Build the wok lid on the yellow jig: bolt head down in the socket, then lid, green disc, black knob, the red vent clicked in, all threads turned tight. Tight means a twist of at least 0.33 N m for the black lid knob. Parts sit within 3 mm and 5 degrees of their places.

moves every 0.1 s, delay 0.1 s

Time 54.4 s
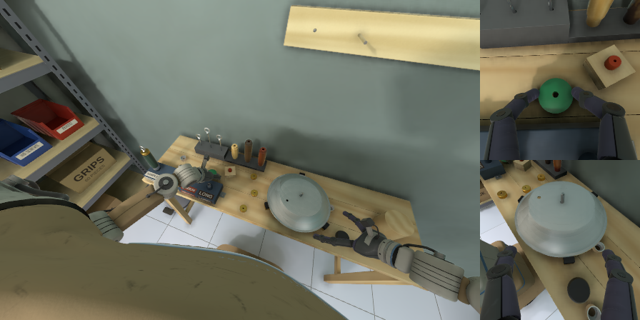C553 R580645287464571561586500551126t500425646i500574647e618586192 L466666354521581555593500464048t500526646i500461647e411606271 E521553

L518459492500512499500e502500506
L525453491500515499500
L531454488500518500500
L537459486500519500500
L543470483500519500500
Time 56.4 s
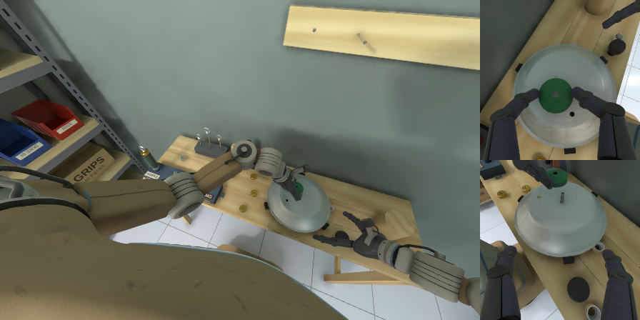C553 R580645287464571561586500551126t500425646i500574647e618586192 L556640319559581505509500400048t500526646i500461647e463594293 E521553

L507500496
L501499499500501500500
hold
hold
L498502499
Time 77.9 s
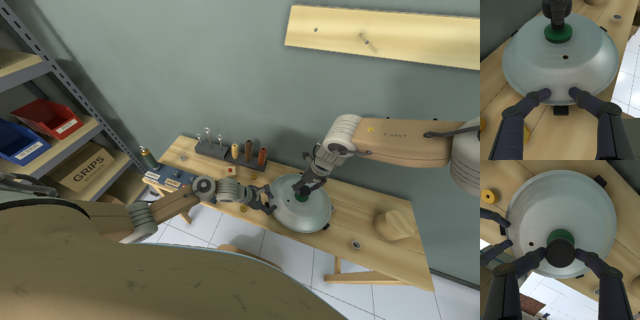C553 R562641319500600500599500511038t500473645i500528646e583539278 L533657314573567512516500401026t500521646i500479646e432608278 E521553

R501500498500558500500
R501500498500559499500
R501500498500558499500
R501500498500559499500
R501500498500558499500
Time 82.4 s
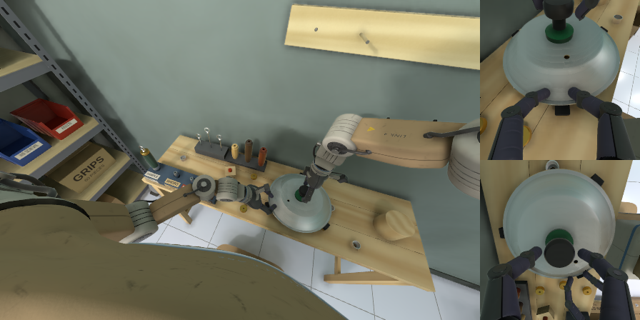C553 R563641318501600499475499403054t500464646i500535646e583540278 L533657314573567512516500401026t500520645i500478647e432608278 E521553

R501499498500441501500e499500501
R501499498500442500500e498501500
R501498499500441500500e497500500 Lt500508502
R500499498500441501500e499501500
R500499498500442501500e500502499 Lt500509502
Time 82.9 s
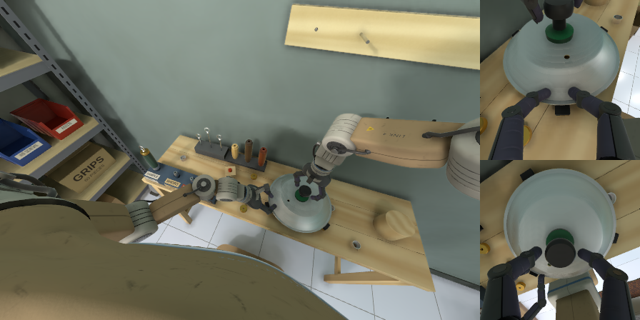C553 R563641318501600499571499430054t500464646i500535646e583540278 L533656314573567512516500401026t500521646i500478647e432607278 E521553

R501498499500441501500e499502500
R501498499500441500500e498501499
R501499498500442500500t500505500i500495500
R500499498500442501500 Lt500509502
R501498498500454501500t500505500i500495500
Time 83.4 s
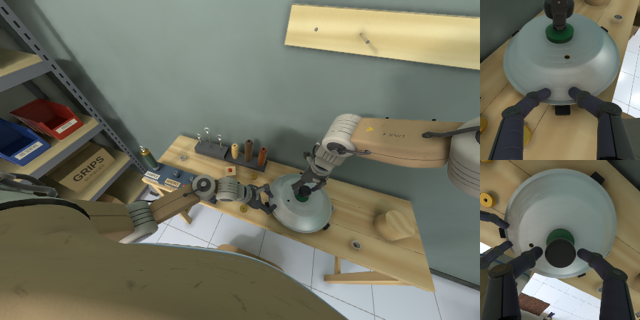C553 R563641318501600499596500527050t500467646i500533646e582539278 L533657314573567512516500401026t500521646i500478647e432608278 E521553

R501499498500476500500t500505500i500495500
Rt500505500i500495500 Lt500509502
Rt500501500i500499500
Rt500511497i500484496
R500499498500505501500t500523492i500467488
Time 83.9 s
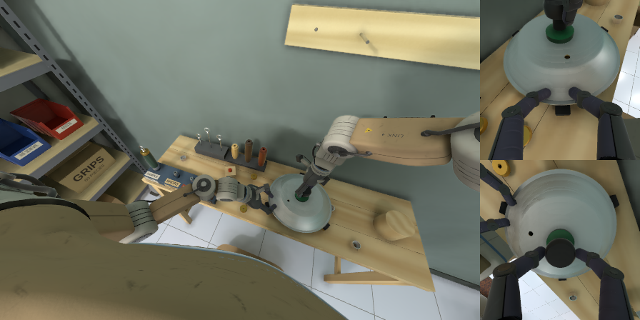C553 R563641318501600499583500555043t500471647i500530647e581537278 L533657314573567512516500401026t500521646i500478647e432608278 E521553

R500500498500512500500t500531487i500457479
R501500499501526500500 Lt500509503
R501499499501543500500t500530487i500456479
R501499499500554500500 Lt500508502
R501499498500558500500 Lt500507502
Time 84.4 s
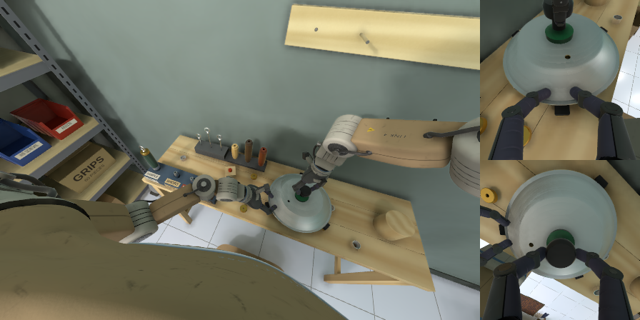C553 R563641318500600500599500512038t500473646i500528646e583539278 L533657314573567511516500401029t500523647i500478647e432608278 E521553

R501499498500558499500 Lt500506501
R501499498500558499500 Lt500505501
R501499498500558499500 Lt500504501
R501499498500559500500 Lt500502501
R501499498500558500500 Lt500501501
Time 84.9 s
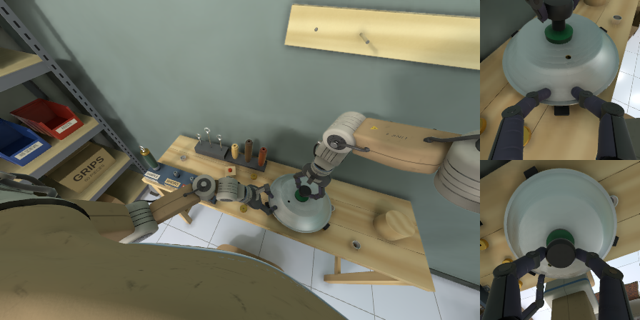C553 R563641318500600499561499421038t500473645i500528646e585545277 L533657314574567511515500401030t500525647i500478647e432608278 E521553

R501499498500559499500
R500499498500557499500e497503500 Lt500500501
R500499498500557499500e497499500 Lt500499500
R500499498500558500500e498499501
R500499498500558500500e498501500 Lt500498500
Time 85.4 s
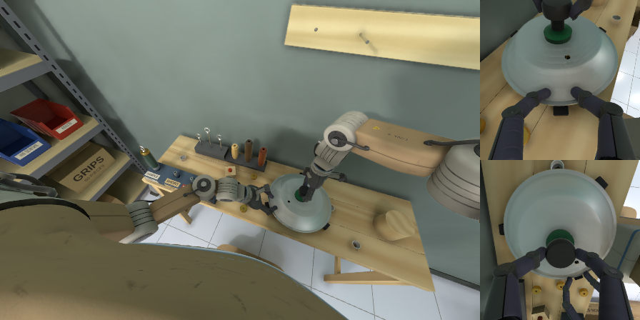C553 R563641319501600500461500408038t500473645i500528646e585549276 L533657314574567511515499401029t500524647i500478647e432608278 E521553

R500499498500558500500e497500502 Lt500498500
R500499498500558500500e498500501 Li500501500
R500499498500558500500e499501500 Lt500497500
R500499498500559500500e498501501
R500499499500558500500e498500500 Lt500497499
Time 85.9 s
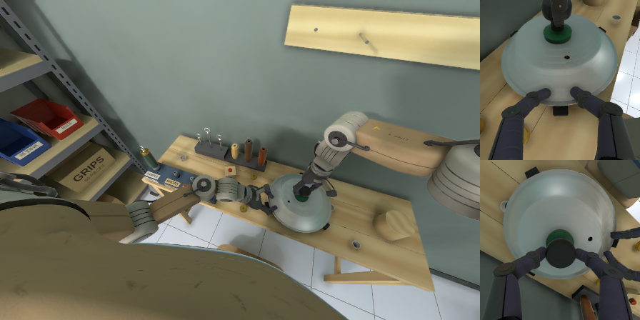C553 R563641318500600499401500487038t500473645i500528646e585549276 L533657314574567511515499401029t500523647i500478647e432608278 E521553

R500499499500557500500e497501502 Lt500497499
R500499499500557499500e497501500 Lt500497499
R500499498500558499500e498501500 Lt500496499i500502500
R500499499500559500500e499500499
R500499499500559500500e498500500
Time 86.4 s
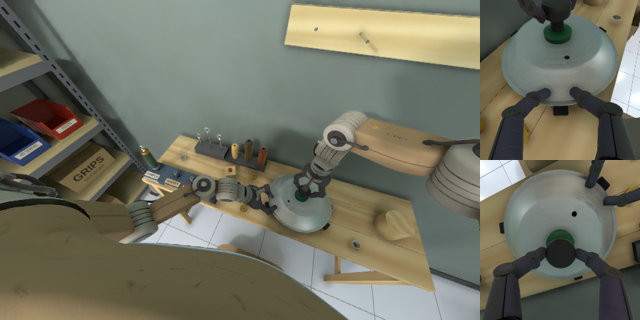C553 R563641318501600499438501578038t500474645i500528646e585549276 L533656314573567511515500401028t500523646i500478647e432608278 E521553

R500499499500559500500e499501499 Lt500496499
R500499498501558499500e500501500
R501499498501558499500 Lt500496499
R501499499500558500500
R501499499500542500500t500516495i500476492 L501501499t500495499
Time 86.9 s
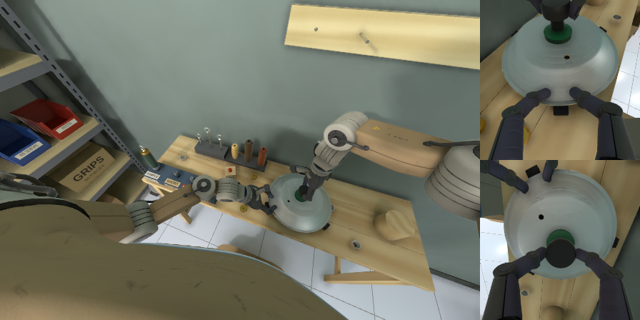C553 R562641318501600499536500593038t500474645i500528646e585550276 L533656314573567511515500401028t500522646i500478647e432608278 E521553

R500498499500512500500t500501500i500499500 Li500503499
R500498498500481500500t500498500i500502500
R500498498500458500500t500496500i500504500e499489501
R500499499500446500500t500493500i500505500
R501499499500442501500t500493500i500505500 Lt500497500i500502500
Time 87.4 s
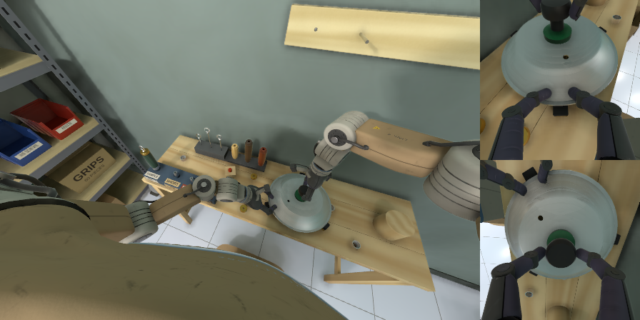C553 R562641318501600499522501597046t500470646i500532646e585550276 L533657314573567511515500401024t500520646i500480646e432608278 E521553

R500499499500442501500t500496500i500503500 Lt500498500
R501498499500441501500i500501500
R500498498500442500500e495487503
R501499498500442500500 Lt500499500i500501501
R500499499500442501500 Li500500501
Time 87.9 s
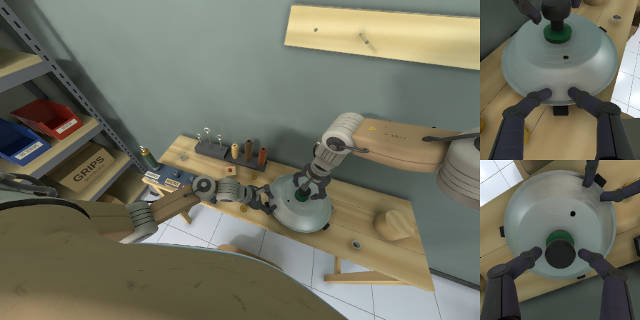C553 R562641318501600499427501568054t500465646i500535646e584544277 L533657314573567511515500401023t500520646i500480646e432608278 E521553

R500499499500442501500 Lt500499500
R501498499500442501500e498496501 Lt500499500
R501498498500442500500 Lt500501500
R500499498500443500500e499501499 Li500499500
R500499499500443500500e498502500
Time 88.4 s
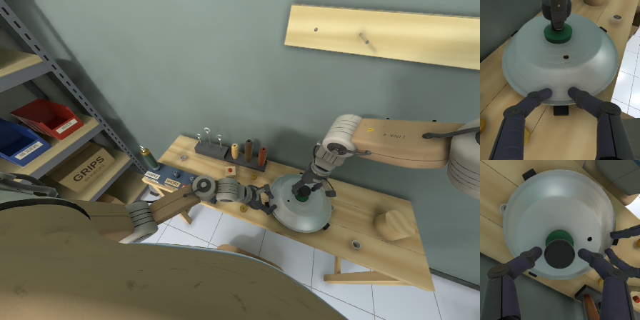C553 R563641318500600499404500472054t500465646i500535646e583540278 L533657314573567512516500401023t500520646i500481647e432608278 E521553

R501499499500441500500e499502500 Li500498500
R500498499500441501500e500501499 Li500498501
R500499498500441501500e500501500 Lt500501501i500498501
R500499498500442500500e499502500 Lt500502501
R500499499500441500500 Li500497501
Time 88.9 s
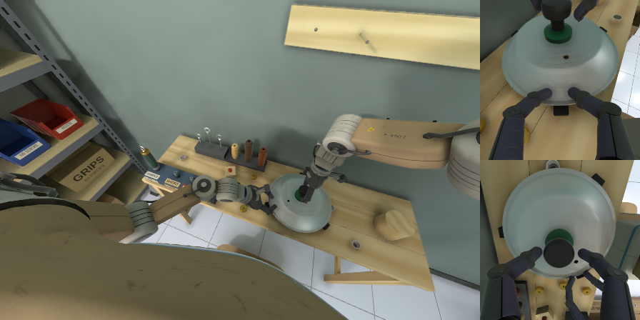C553 R562641318500600499477499403054t500465646i500535646e583540278 L533657314573567511516500401023t500520646i500480646e432608278 E521553

R501499499500442500500e498500500
R501498499500442501500e500502501
R501498499500442501500e500502501 Lt500503501
R500499498500442500500e499503500
R500499498500442500500
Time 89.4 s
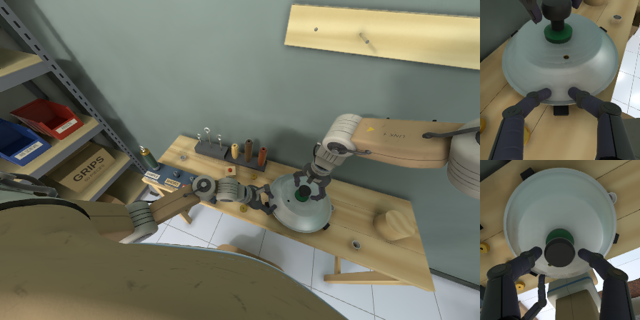C553 R563641318500600499572499431054t500465646i500535646e583540278 L533657314573567511516500401025t500521646i500479647e432608278 E521553

R500499498500441501500e500502500
R500499499500442501500e499501500 Lt500503501
R501499499500441500500t500505500i500495500e498501500
R501499499500441500500
R501498499500454501500t500505500i500495500
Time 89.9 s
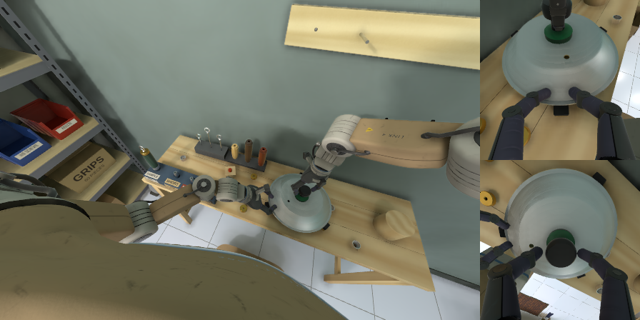C553 R562641318501600499596500528050t500467646i500533647e582540278 L533657314573567511516500401026t500521646i500479647e432608278 E521553

R500498499500476501500t500505500i500495500
Rt500505500i500495500
Rt500500501i500499500
Rt500510497i500482495
R501499498500505500500t500522492i500467487
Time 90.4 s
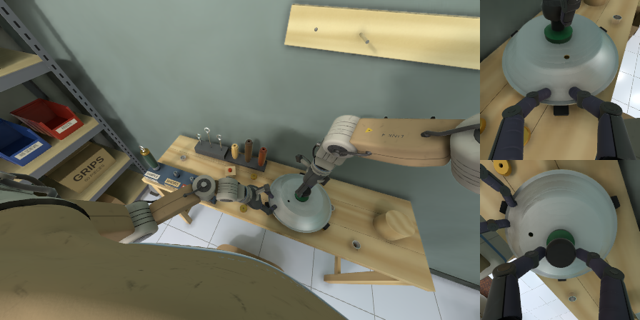C553 R562641318500600499583500556043t500471646i500530647e581538278 L533657314573567511516500401027t500522646i500479647e432608278 E521553

R501500498500513500500t500530487i500457479
R500500499500527500500i500458480 Li500499500
R500500499501543499500t500530488i500457480
R501499499501554499500t500529488
R501499498500557500500
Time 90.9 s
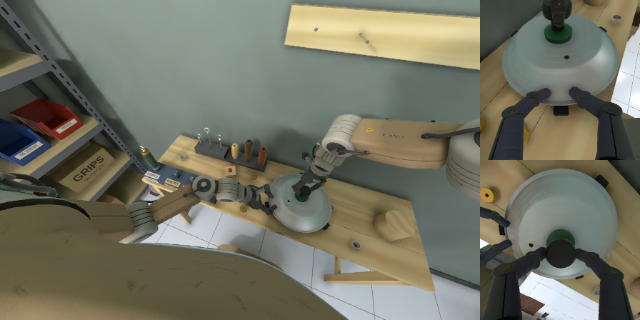C553 R562641319500600499597500522039t500473645i500529646e583540278 L533657314573567511516500401027t500522646i500478647e432608278 E521553

R501499498500557500500
R501499498500558499500
R501499498500558499500
R501499498500558499500 Li500500501
R501499498500558500500 Li500501500
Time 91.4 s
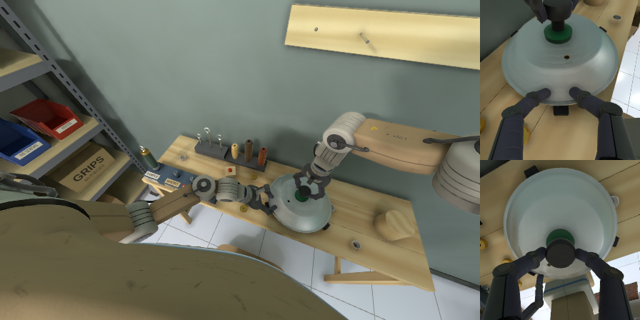C553 R562641318500600499562499421038t500473645i500528646e585546277 L533657314574567511515500401027t500522646i500478647e432608278 E521553

R501500498500559500500e499507499 Lt500501501
R501499498500558499500e497502500
R500499498500558499500e497500500
R500499498500559500500e498501501
R500499498500559500500e497501501
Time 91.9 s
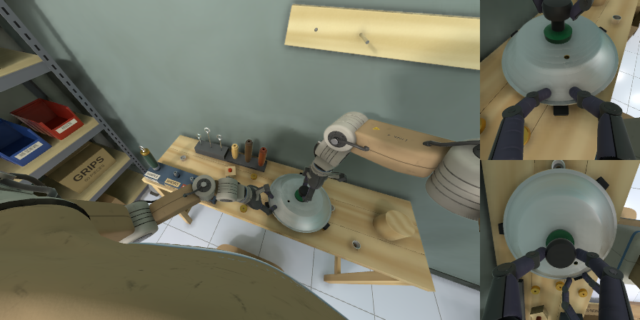C553 R563642319500600500463500407038t500473645i500528646e585549276 L533657314574567511515500401027t500522646i500479647e432608278 E521553

R500499498500559500500e497500502
R500499498500558500500e498500501
R500499498500558500500e498501501 Lt500501500
R500499498500558500500e498501501 Lt500501500
R500499498500557500500e498501501 Lt500500501
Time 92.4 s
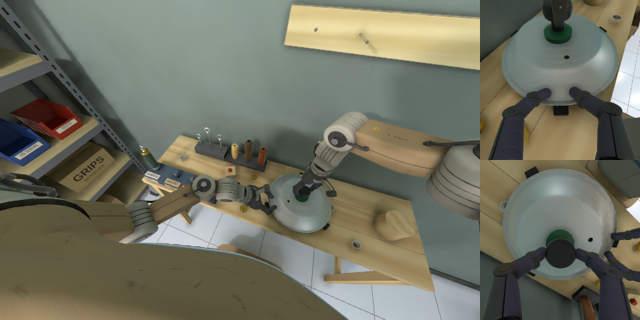C553 R563642318500600499401500486038t500473645i500528646e585549276 L533657314573567511515500401027t500522646i500479647e432608278 E521553

R500499499500558500500e497501501 Lt500500501
R500499499500558500500e498501500
R500499499500558500500e499501499
R500499498500559499500e497500501 Lt500501500
R500499499500559499500e497500500 Lt500500499
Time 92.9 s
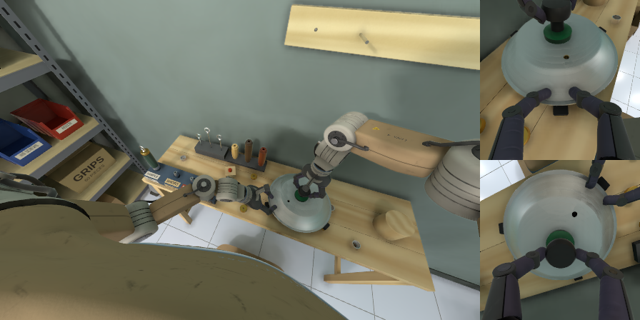C553 R563642319500600499438501579039t500473645i500528646e585550276 L533657314573567511515499401026t500522646i500479647e432608278 E521553

R500499499501558500500e500501501
R501500499501558500500e500501500
R501500498500559500500 Lt500499500
R500499499500558500500 Lt500499501
R500499499500541500500t500515496i500476493 Li500499501
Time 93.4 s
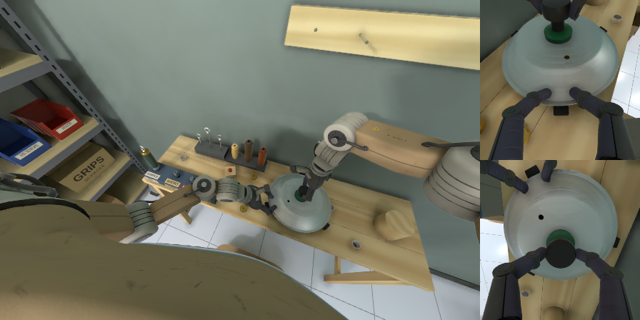C553 R562642319500600499537501593038t500473645i500528646e585550276 L533657314573567512516500401026t500522646i500479646e432608278 E521553

R501499498500512500500t500499500i500499500
R501498498500480500500t500498500i500502500
R500498499500457500500t500496500i500504500e498490501
R500499499500445500500t500494500i500505500
R500499498500442500500t500494500
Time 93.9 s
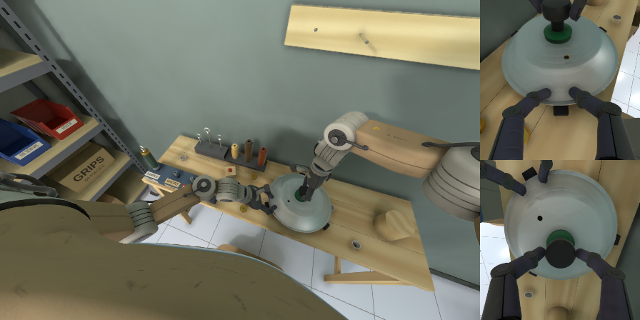C553 R562642319500600499523501597046t500469646i500532646e585550276 L533657314573567511515500401026t500521646i500479647e432608278 E521553

R500499498500442501500
R501498499500443501500e498487501
R501498499500442501500
R501498499500441500500
R500499499500441500500
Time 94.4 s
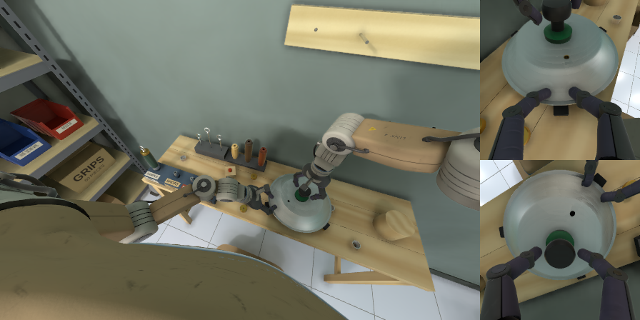C553 R563642318500600499427501569054t500464645i500535646e584544277 L533657314574567511515500401026t500521646i500479647e432608278 E521553

R500499498500441500500
R501498498500443501500e498493501 Li500500499
R501498499500443501500e500500500
R500499499500442501500
R500499499500442500500e498502500
